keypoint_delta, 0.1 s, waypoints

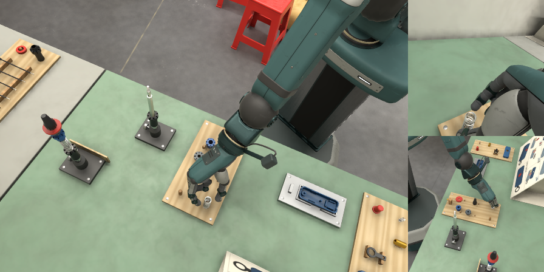R 54 656 181, 10 89 -45, -97 0 -22, 19, tips 15 23 125, 15 70 125, 7 43 74. Camera 718, 6 89 46, 100 -7 0

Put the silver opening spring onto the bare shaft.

R500515500496501500505500501t500500500i500500501m500500499
